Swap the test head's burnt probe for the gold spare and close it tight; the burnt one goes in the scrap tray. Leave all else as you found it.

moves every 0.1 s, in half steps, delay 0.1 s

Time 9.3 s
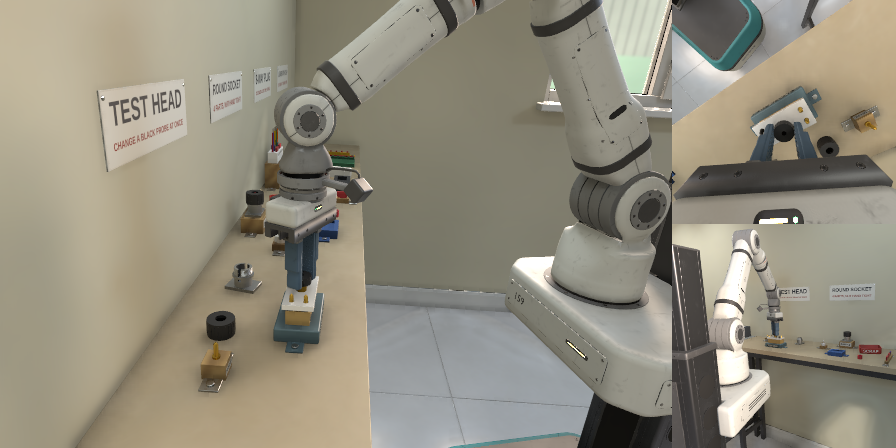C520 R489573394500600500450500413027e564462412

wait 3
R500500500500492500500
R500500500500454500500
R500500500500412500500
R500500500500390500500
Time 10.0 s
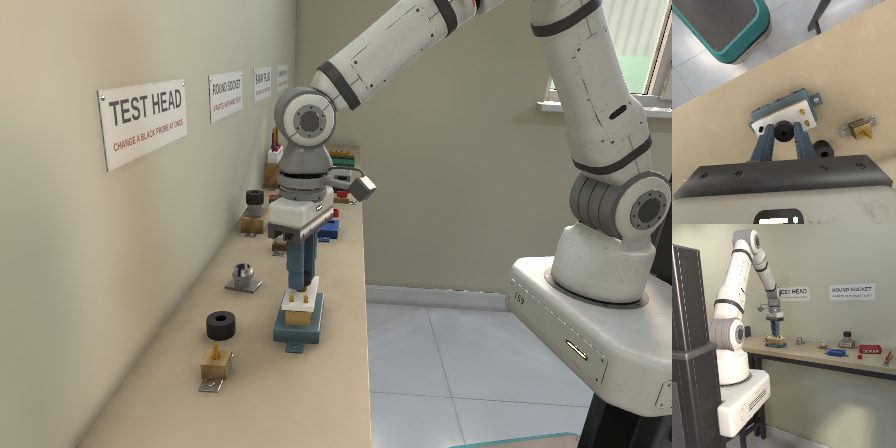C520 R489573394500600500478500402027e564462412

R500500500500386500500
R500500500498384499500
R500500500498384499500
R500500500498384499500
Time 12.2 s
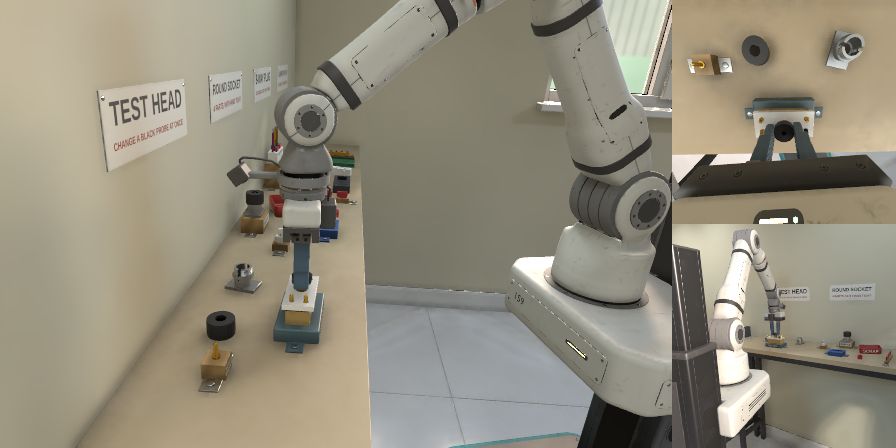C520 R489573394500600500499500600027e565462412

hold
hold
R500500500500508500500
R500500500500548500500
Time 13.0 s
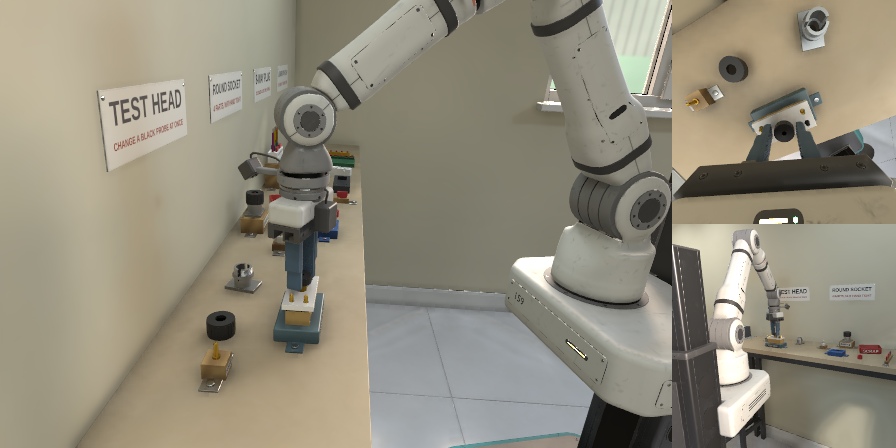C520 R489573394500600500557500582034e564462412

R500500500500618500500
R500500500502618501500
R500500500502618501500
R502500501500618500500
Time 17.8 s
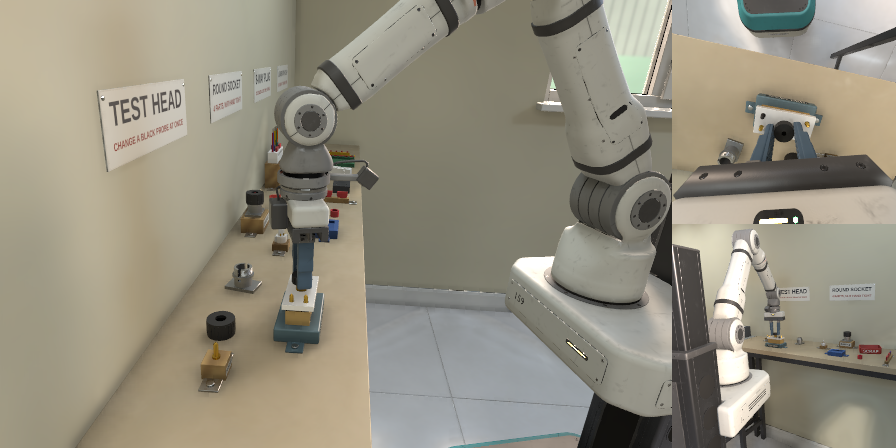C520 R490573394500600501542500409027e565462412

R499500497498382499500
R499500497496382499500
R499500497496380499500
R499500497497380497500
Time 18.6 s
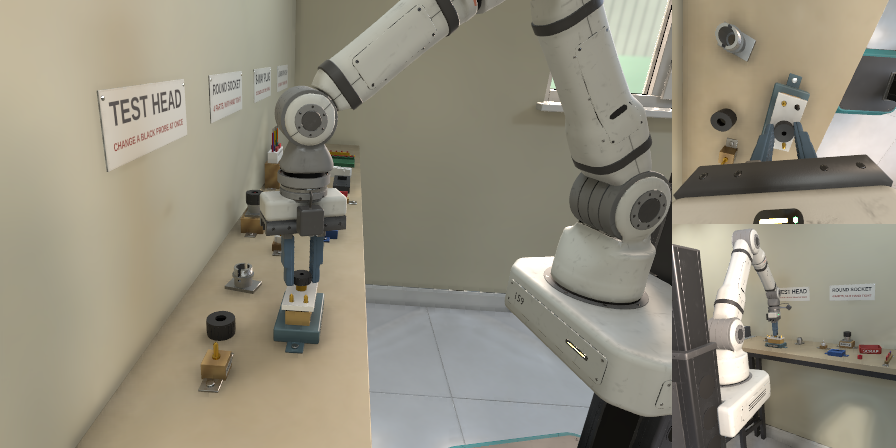C520 R489573394499600500586500550027e565462412

R501500498499382497500
R501500498499382497500
R501500498499388497500
R501500498498428499500
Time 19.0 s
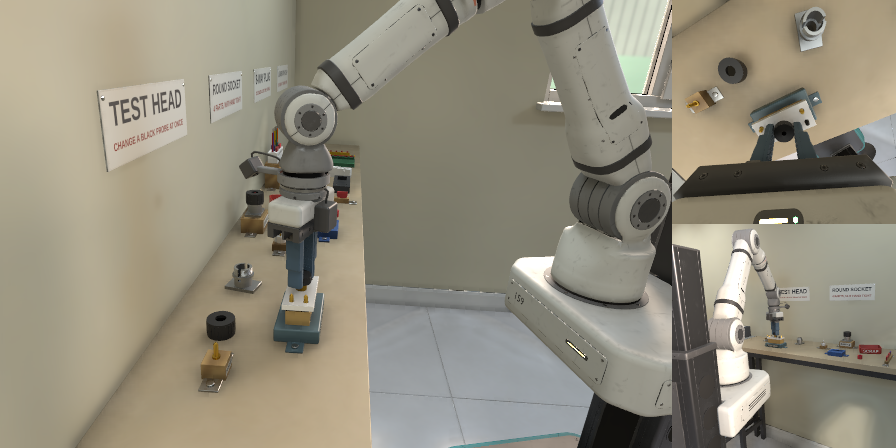C520 R489573394500600500521500598027e565462412

R501500498498470499500
hold
hold
R501500498498500499510
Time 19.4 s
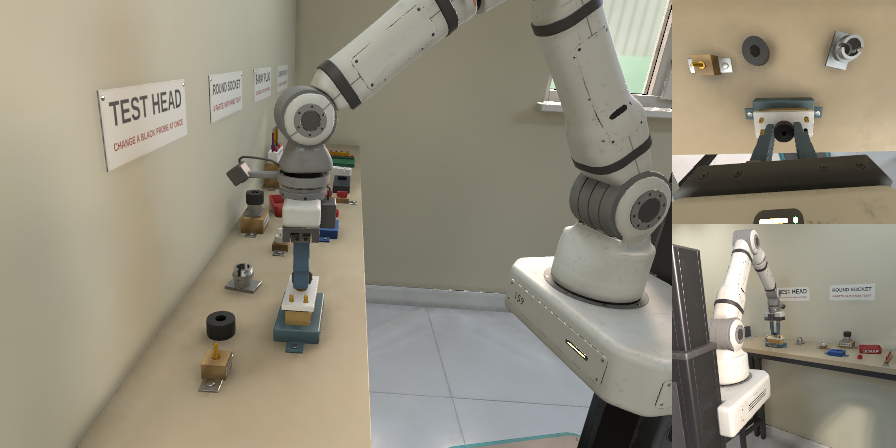C520 R489573394500600500499500600027e565462412

R501500498498500499507
hold
hold
R499500502500508500500
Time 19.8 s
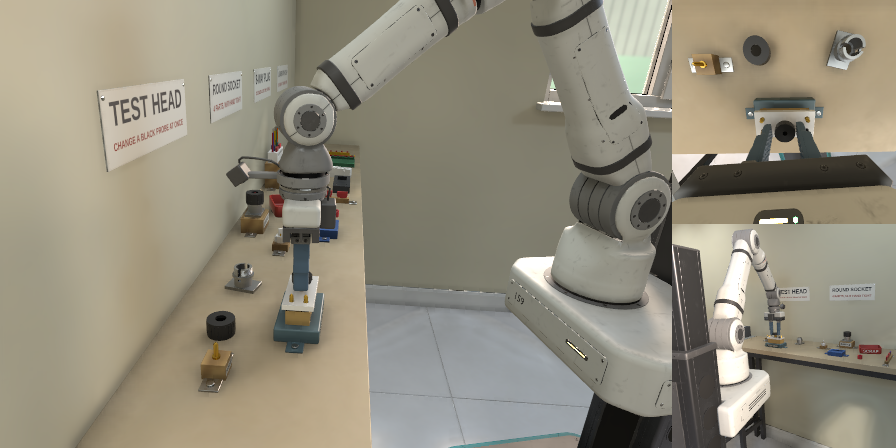C520 R489573393500600500499500600034e564462412

R500500500500548500500
R500498500502590501500
R502498501502612501500
R502498501502616501500
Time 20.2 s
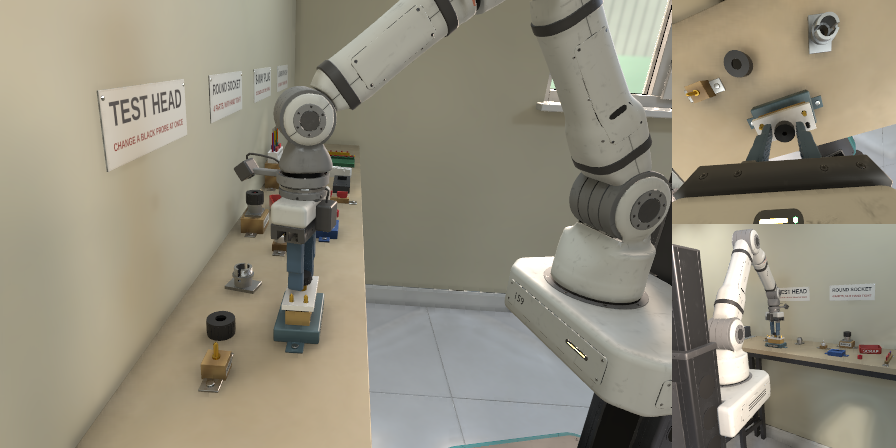C520 R489573394500600500548500588034e565462412

R500500500500618500500
R500500500500618500500
R500500500500618500500
R500500500502618501500
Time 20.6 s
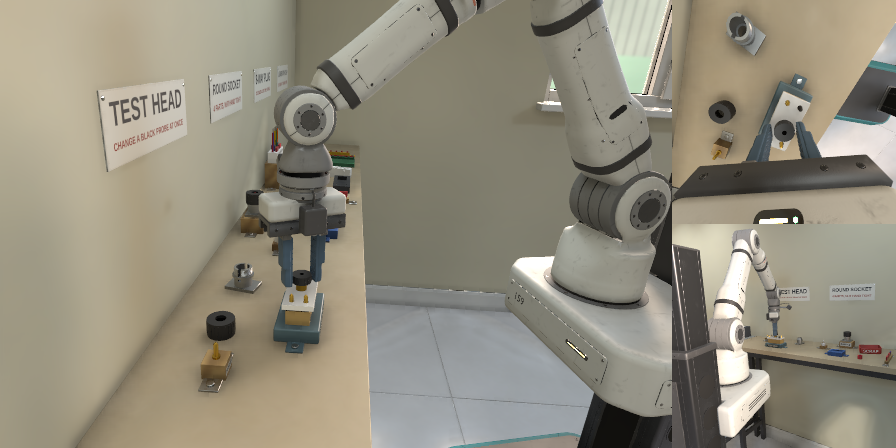C520 R489573394500600500597500524034e565462412

R500500500502620501500
R500500500502618501500
R500500500500618500500
R500498500500618500500
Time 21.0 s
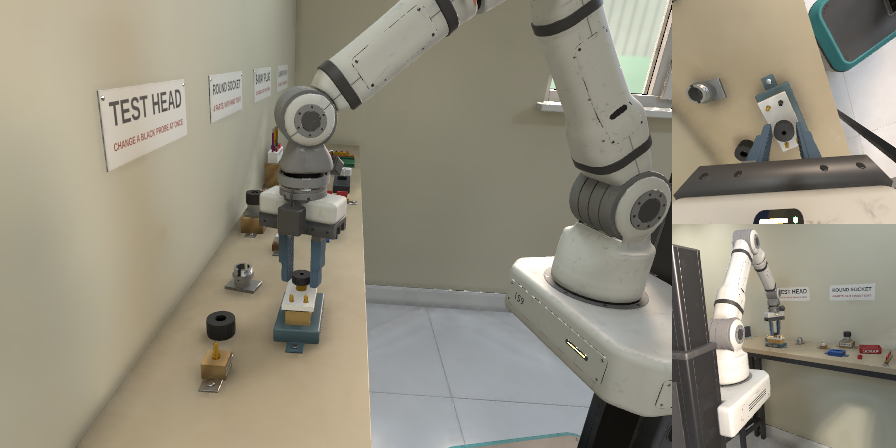C520 R489573394500600500583500444034e565462412

R500500500500618500500
R500500500500618500500
R502500501500618500500
R502500501503618499500
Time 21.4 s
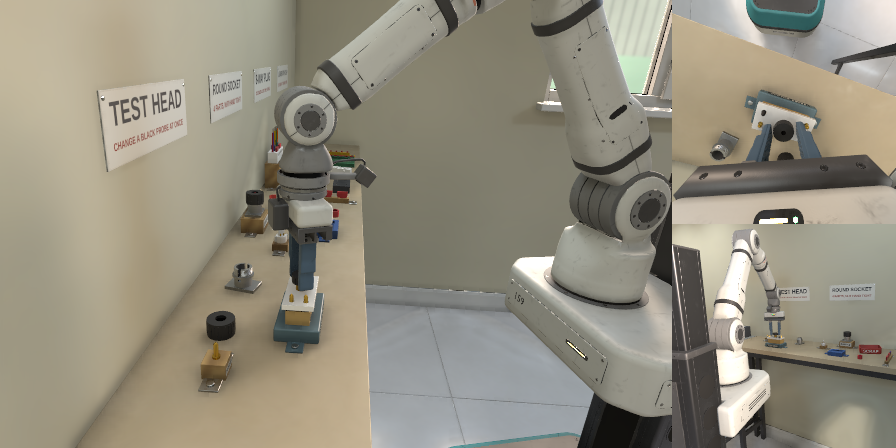C520 R489573394500600500514500401034e565462412

R500498500503618499500
R498500499502618501500
R500500500499618502500
R502500501500618500500
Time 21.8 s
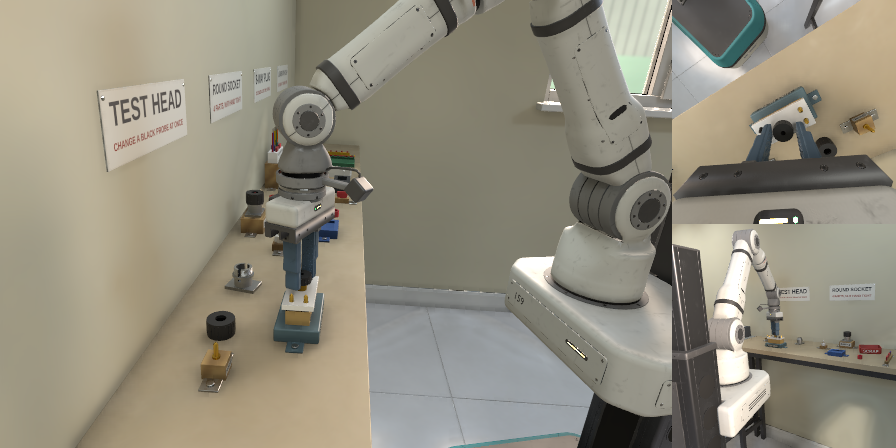C520 R489573394500600500437500423034e564462412

R500498500500618500500
R500500500502618501500
R500500500502618501500
R500500500502618501500
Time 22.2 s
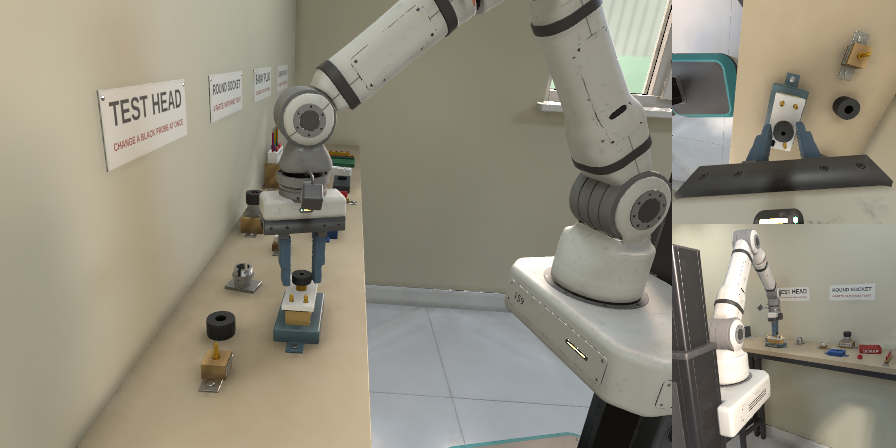C520 R489573394500600500400500495034e564462412

R500498500500618500500
R500498500500618500500
R502498501502618501500
R500500500502612501500
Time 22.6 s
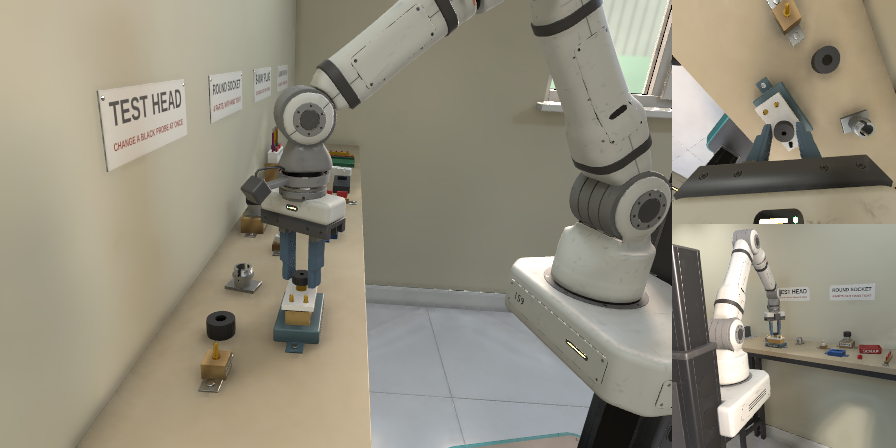C520 R489573394500600500429500570034e564462412

R500500500502572501500
R500500500500530500500
hold
R500500500500500500482
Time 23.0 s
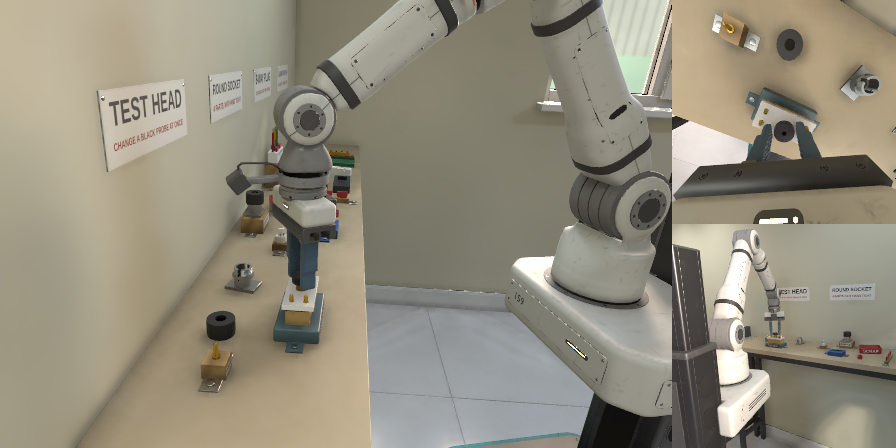C520 R489573394500600500456500590034e564462412

hold
hold
hold
hold
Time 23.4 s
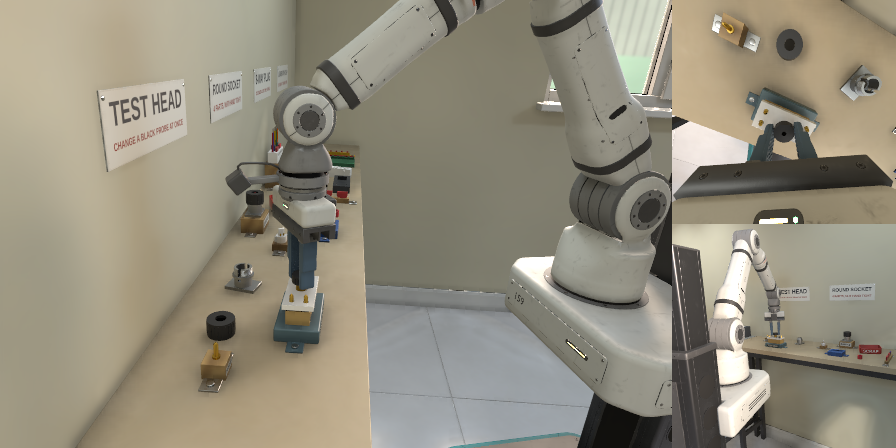C520 R489573394500600500455500589027e564462412

hold
R500500500500492500500
R500500500500454500500
R500500500498412499500
R500500500498388499500
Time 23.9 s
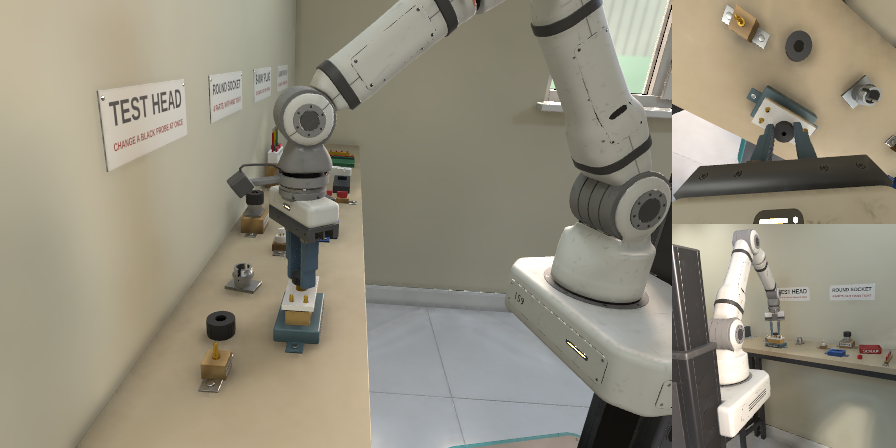C520 R489573394500600500430500572027e564462412

R500500500498382499500
R500500500498382499500
R500500500498382499500
R500500500499382497500
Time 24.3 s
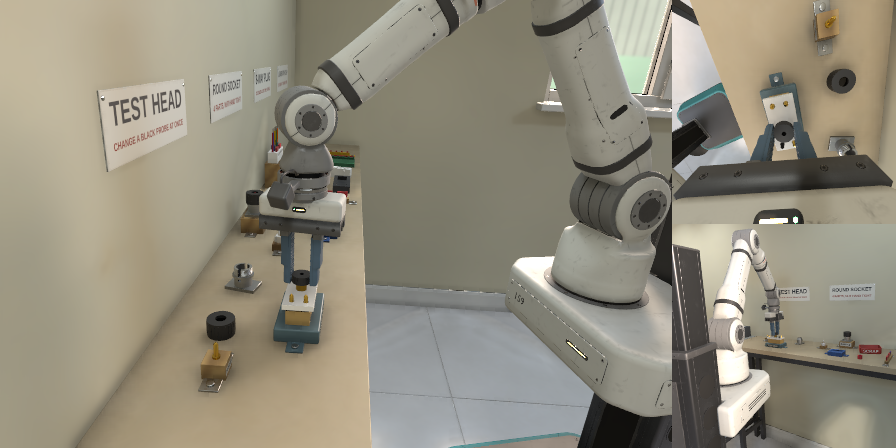C520 R489573394499600501400499497027e565462412

R500500500499382497500
R500500500499382497500
R500500500499380497500
R500500500499380497500
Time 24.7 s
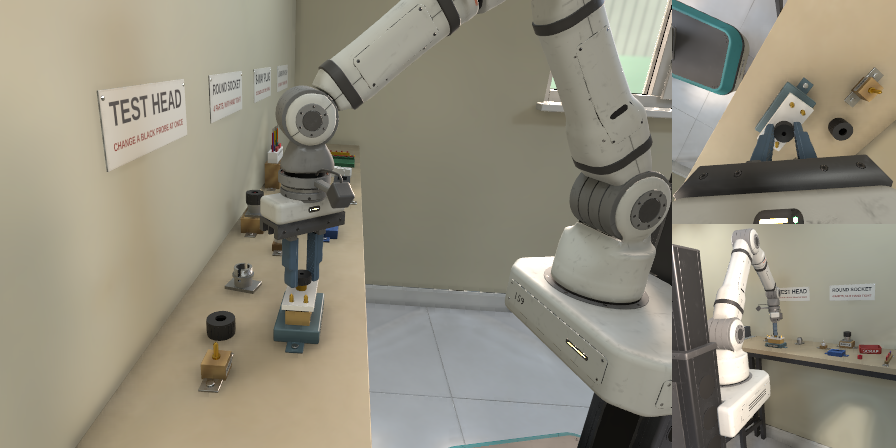C520 R490573394499600500435500424027e565462412

R498500499499382497500
R498500499499382497500
R498500499498382499500
R498500499498382499500
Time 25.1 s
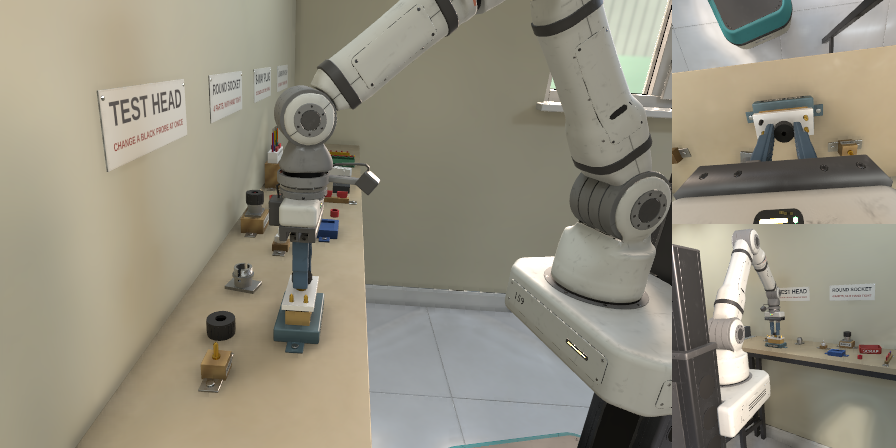C520 R490573394500600500512500401027e565462412

R498500499498382499500
R499500497498382499500
R499500497498382499500
R499500497496382499500
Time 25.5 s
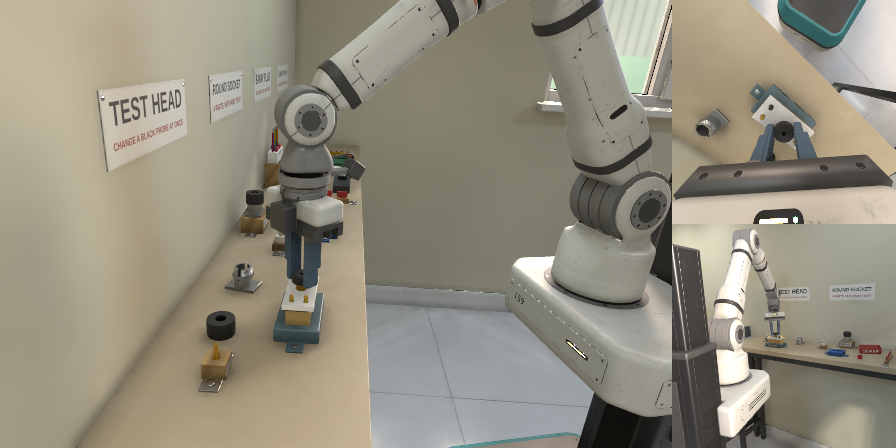C520 R490573394500600501581501442027e565462412

R499500497496380499500
R499500497496380499500
R499500497499382497500
R501500498499382497500
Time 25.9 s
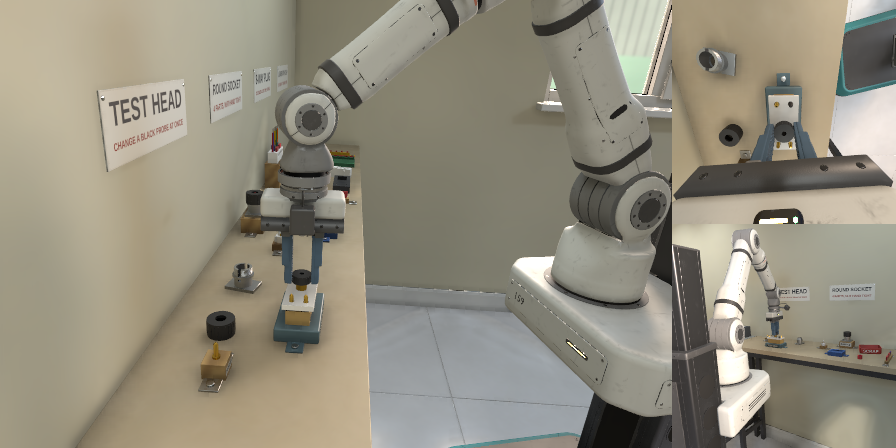C520 R489573394499600500598500522027e565462412

R501500498499382497500
R501500498499382497500
R501500498499382497500
R501500498498382499500
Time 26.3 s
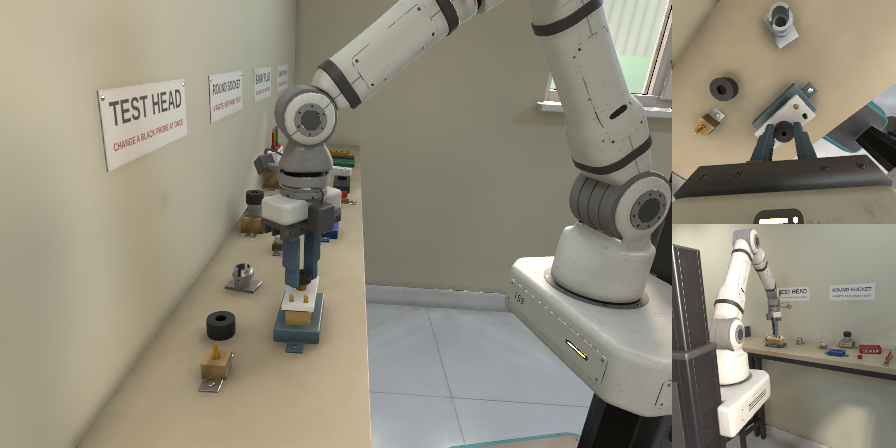C520 R489573394500600500550500587027e565462412

R501500498498390499500
R501500498498428499500
R501500498498470499500
hold
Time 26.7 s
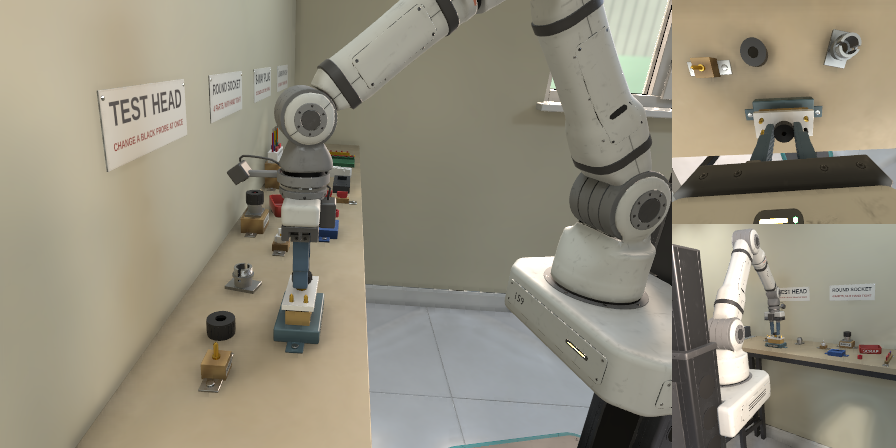C520 R489573394500600500499500600027e565462412

hold
R501500498498500499510
R501500498498500499507
hold
hold
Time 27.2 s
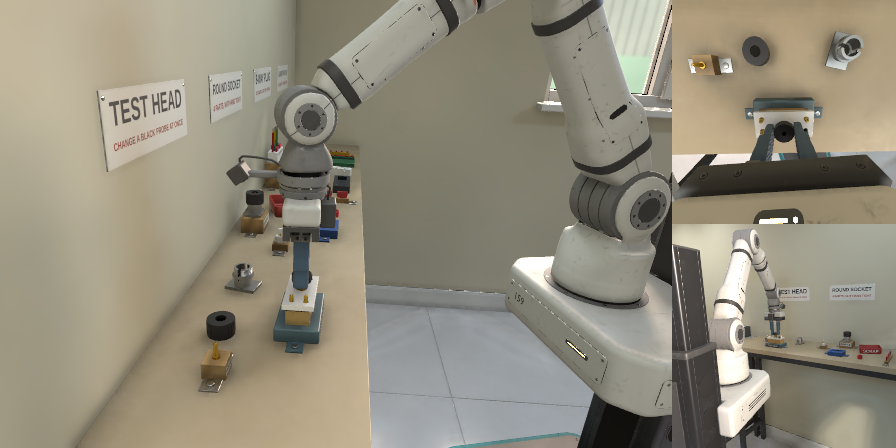C520 R489573393500600500499500600036e565462412

R501498503500508500500
R502498501500546500500
R500500500500590500500
R500500500500614500500
